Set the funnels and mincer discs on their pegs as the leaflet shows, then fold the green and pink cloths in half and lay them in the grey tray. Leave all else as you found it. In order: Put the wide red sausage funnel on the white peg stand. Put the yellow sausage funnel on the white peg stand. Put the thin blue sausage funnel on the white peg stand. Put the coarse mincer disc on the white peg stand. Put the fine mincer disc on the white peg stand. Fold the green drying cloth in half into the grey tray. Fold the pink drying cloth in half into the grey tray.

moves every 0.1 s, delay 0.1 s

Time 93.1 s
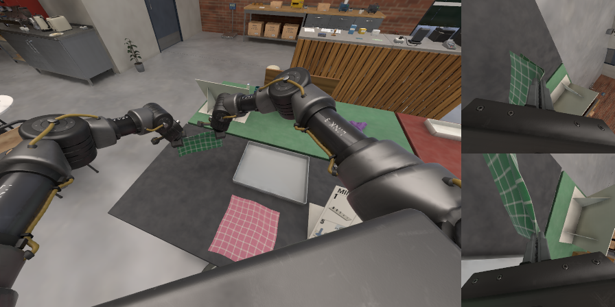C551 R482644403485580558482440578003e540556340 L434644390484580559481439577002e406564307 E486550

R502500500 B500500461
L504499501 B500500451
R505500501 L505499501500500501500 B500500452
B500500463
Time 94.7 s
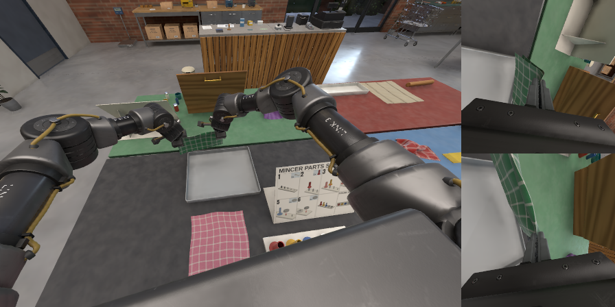C551 R483644403485580558481440578003e541556340 L434645390484580558482440577002e407564307 E486550

B510499468
R498498498 B505500484
R495497497 L496498496
hold
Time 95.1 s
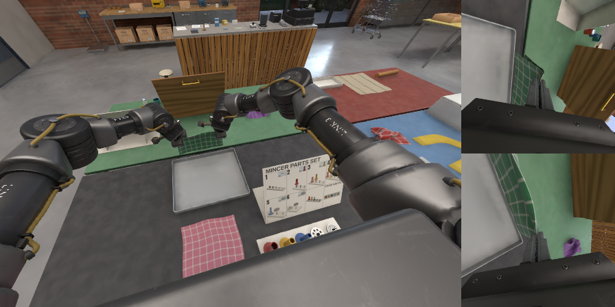C551 R482645403484580558482440578003e540555339 L433645390484580558482440578002e406564306 E486550

R498499498
hold
hold
hold
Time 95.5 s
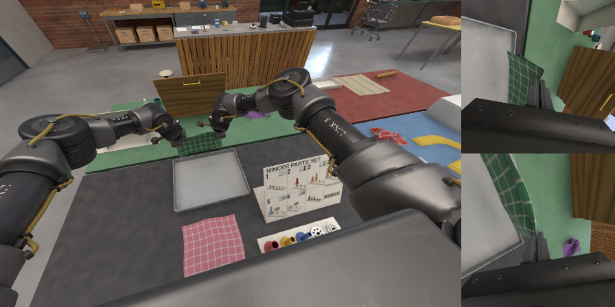C551 R482644403485580558481440577003e540556341 L434644390485580559482439578002e406564307 E486550

hold
hold
hold
hold
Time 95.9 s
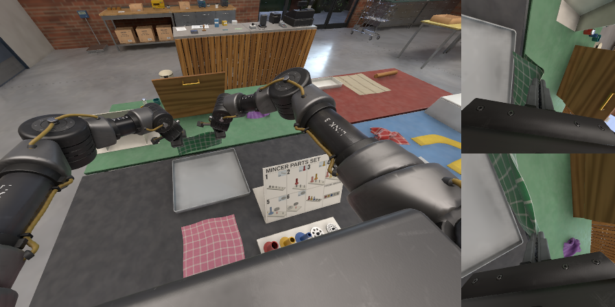C551 R482644403485580558481440578003e540556340 L434644390485580558482440578002e406564307 E486550

hold
hold
hold
hold
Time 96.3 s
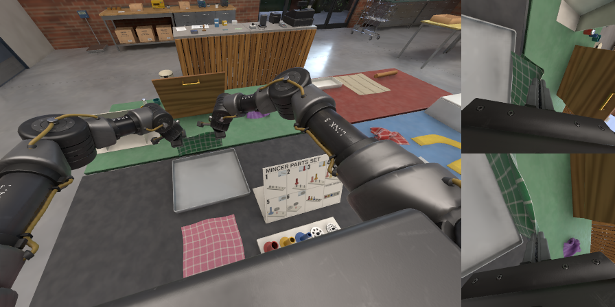C551 R482645403485580558481440578003e540556340 L433644390485580558482440578002e406564307 E486550

hold
hold
hold
hold
